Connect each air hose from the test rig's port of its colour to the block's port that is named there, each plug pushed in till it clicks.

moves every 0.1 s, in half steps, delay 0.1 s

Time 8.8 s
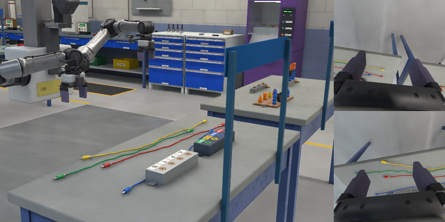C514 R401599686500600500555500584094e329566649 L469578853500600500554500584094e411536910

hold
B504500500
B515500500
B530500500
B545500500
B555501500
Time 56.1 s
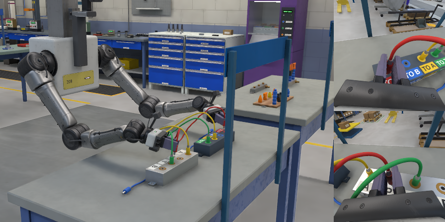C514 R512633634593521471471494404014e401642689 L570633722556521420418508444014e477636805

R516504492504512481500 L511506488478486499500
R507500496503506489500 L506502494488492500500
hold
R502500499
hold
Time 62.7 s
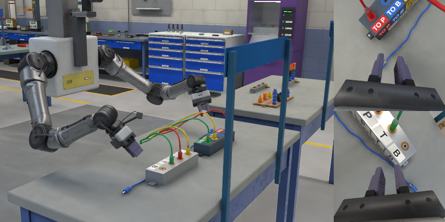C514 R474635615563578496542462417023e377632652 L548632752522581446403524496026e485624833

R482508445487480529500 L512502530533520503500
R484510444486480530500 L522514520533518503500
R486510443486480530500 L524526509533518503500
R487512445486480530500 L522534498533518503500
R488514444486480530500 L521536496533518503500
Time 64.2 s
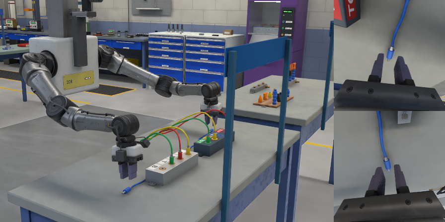C514 R468645585506599484589488456023e400600641 L556647757505599510411500545026e498608811

R500500500 L500500500
R500504500 L500504500
R497510502499502498500 L497508499
R495514503 L496512500
R495516503501502497500 L496514500
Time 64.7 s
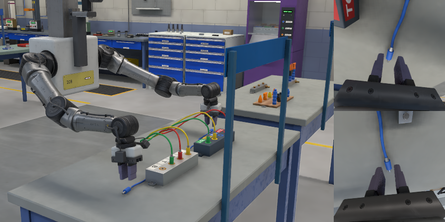C514 R467646585506598484589487455023e399601641 L556648757505599510411500545026e498609811

R500526500 L497522499
R503534498499500498500 L500532500
R506536499 L500536500
R504532500 L500532500
R502524499 L500522500
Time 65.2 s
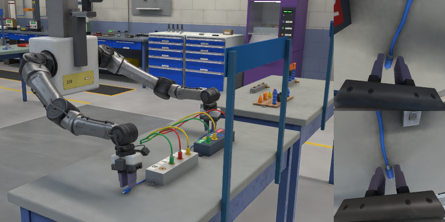C514 R468654585508598484588486455023e399603643 L555655757505599510411500545026e496611811

R502514499 L500514500
R502506499 L500508500
hold
hold
R500502500500500500477 L500502500500500500474
hold
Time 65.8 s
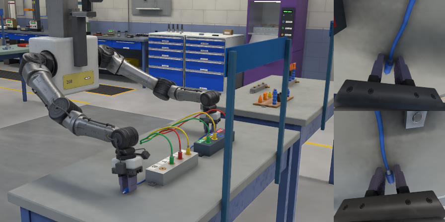C514 R468656585507598484588486455023e401603644 L555657757505599510411500545026e496612810

hold
hold
hold
hold
hold
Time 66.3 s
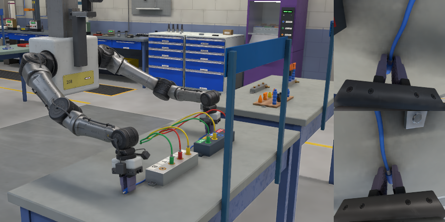C514 R468657585507598484588486455014e401603644 L555657757505599510411500545014e496613810

hold
R501494502503506493500 L500492500493496497500e501496513
R502484503508510486500 L500482496485492498500e500498523
R503472508513514475500 L496468490475486497500
R504466514515518472500 L494462483467484497500
R503462517517520471500 L492460479465482496500
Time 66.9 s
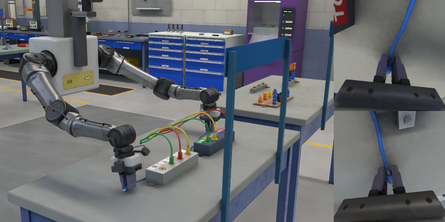C514 R468654586516598488584480449014e397606642 L555654756506600500408506540014e496613814

R505464523517520471500e454530491 L490462473466482498500
R507468526518520468500 L490464469466480498500
R505470527518520468500 L489466464465480496500
R507472531516518469500 L490470461465482496500
R508474532516518469500 L491472459465482496500
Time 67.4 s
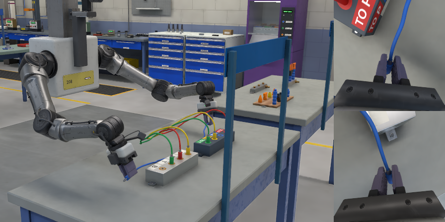C514 R470645592541591497565468431014e385615641 L553644748512595471404518519014e493617820

R511476533516520469500 L494476457465482496500
R514476534517520471500 L495478454466482495500
R518478533517520471500 L496480453467482497500
R521480534516520469500 L499480453465482496500
R525482532516520469500 L504482453465480496500
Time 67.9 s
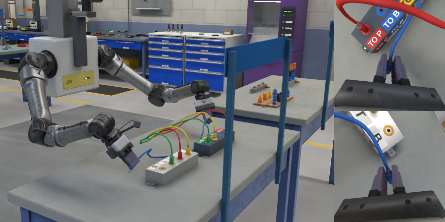C514 R473638600564577500542465417014e379625645 L551638737522581446403524497014e488624820

R527484528516518469500 L505486455465480496500
R532486525516518469500 L508486453466482495500e479524478
R536486520516520469500 L511488453466482495500e480524475
R538488516516520469500 L514490454466482495500
R541494512517520471500 L516494454465482496500
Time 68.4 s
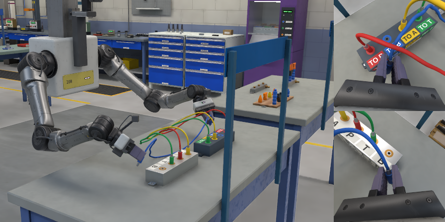C514 R480634607583556497517469406014e380634655 L553634725535561429406523473014e483631814

R541496505516520469500 L520494457465480496500
R542498500516520469500 L521496458465480496500
R542500495516520469500 L525498461466480495500
R541502493516520469500 L526502463466482495500
R535504492516520469500 L525504468465482496500
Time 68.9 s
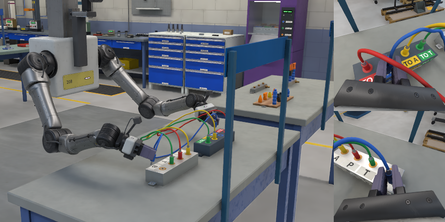C514 R491633608594533488493482402014e387638665 L558632714550535421414514452014e476637803

R528506492517520471500 L520506476466482498500
R519504493513516475500 L516506483472484496500
R511504495509512480500e510502515 L511504491479486497500
R507502496505508490500e501502506 L507502496487492498500
hold
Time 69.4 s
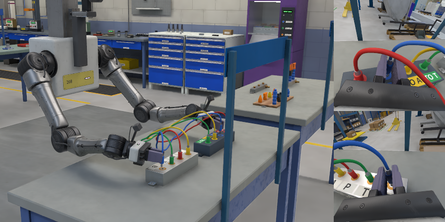C514 R497634607596512476476498403014e393639672 L563634708562512423422501438014e471640794

hold
hold
hold
hold
hold
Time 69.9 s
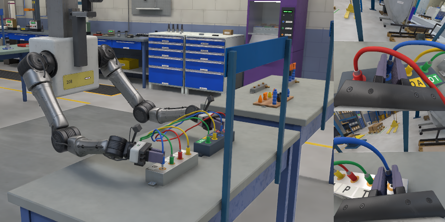C514 R498634606596511474474500403014e393640672 L563634708563510423423500437014e470640793

hold
hold
hold
hold
hold
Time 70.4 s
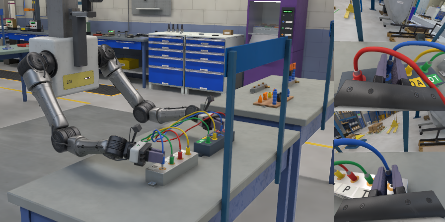C514 R498634606596511475474500403014e393640672 L563634708563510423423500437014e470640793

hold
hold
hold
hold
R499502503 L499502498
R499506503501500497500 L499506498
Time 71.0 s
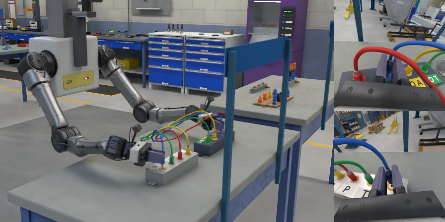C514 R498634606596511475474500403014e393640672 L563634708563510423423500437014e470640793

R499514503 L499516498
R500520500 L500520500
R500514500 L500514500
hold
hold
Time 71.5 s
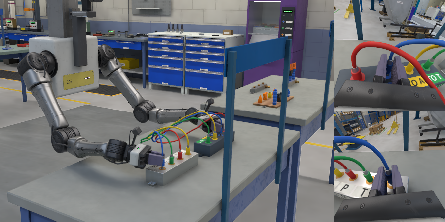C514 R498636607596510475474500403014e393640673 L563636707563510423423500437014e470640794

R497520502 L498520501501500502500
R497534502500500504500 L497532502504500502500
R494544501 L496540505
R492544503501500506500 L494544506505500504500
R492546503 L494542506
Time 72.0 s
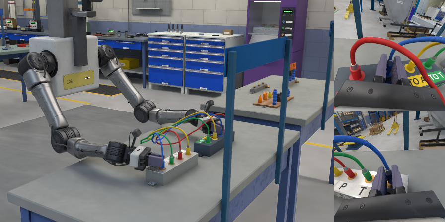C514 R498638607596509475475500403014e392640673 L563639707563510423422500437014e470640795

hold
hold
hold
R497516502501500506500 L497516502504500502500
R499500503500500504500 L498500501
R501496502 L500496500501500502500
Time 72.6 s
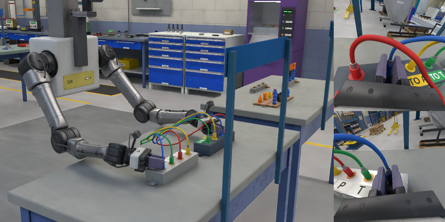C514 R498639607596509475475500403014e392641673 L563639707563510423422500437014e470640795

hold
hold
R500496500501500502512 L500496500500500500512
hold
hold
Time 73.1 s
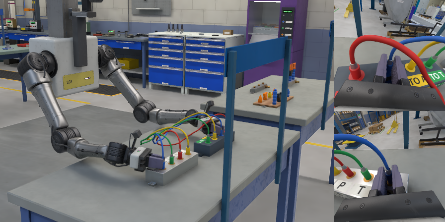C514 R498639607596510475474500403014e393640673 L563639707563510423423500437016e471640794

hold
hold
hold
R497502502 L497502502
R482500504 L486500516501500502500
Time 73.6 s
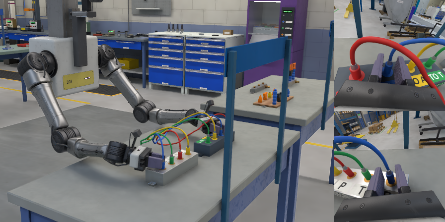C514 R498639607596511475474500403026e393640673 L563639707563510423422500437026e470640794

R463498509502500503500 L472496534505500504500
R440496516504500510500 L453494557509500506500
R422494523505500516539 L443492575512500509540e430548520
R413492523504500518500 L442492588515500512500e426544513
R415490522505500520500 L446488590516500514500e439534519
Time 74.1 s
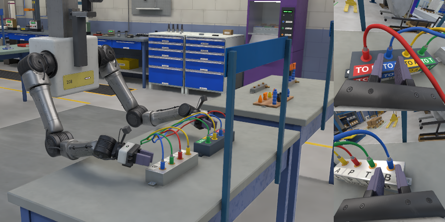C514 R484638611595519475474501403026e384646677 L553637720562519424422500437028e460648798

R419486525505500520500 L457482593516500514500e455524519
R424482529504500518500 L469480594516500511500e473516529
R433480528504498518500 L483480586516500511500e495506529
R447478524505498520500 L494480574516500514500e507498515
R466478517503500517500 L502482553512500511500e514494503
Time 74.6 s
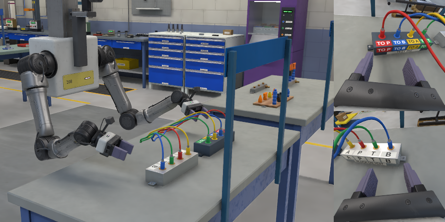C514 R464633617590536476474500403063e371653680 L544633744559537428423500436066e450654804

R481480512503500512500e506498501 L507486534510500508500
R491488508e512498504 L504492518
hold
hold
hold
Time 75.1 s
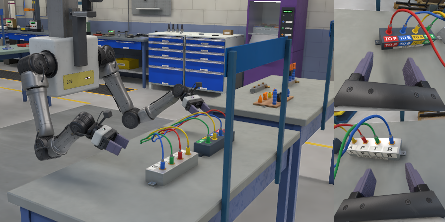C514 R460630620587543477474500403065e371653680 L545630751557544431423500436066e452653806

hold
hold
hold
hold
hold
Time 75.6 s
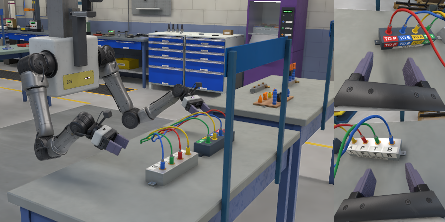C514 R460630620587543477474500403065e371652680 L545630750557544431423500436066e452653806

hold
hold
hold
hold
hold
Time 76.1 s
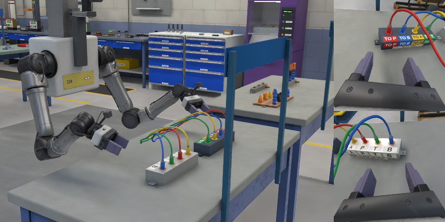C514 R460630620587543477474500403065e371652680 L545630750557544431423500436066e452653806

hold
hold
hold
hold
hold
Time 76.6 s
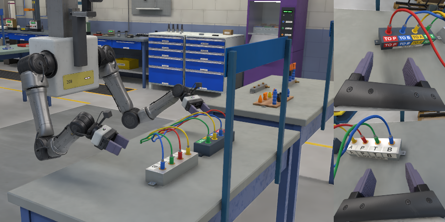C514 R460630620587543477474500403065e371652680 L545630750557544431423500436066e452653806

done
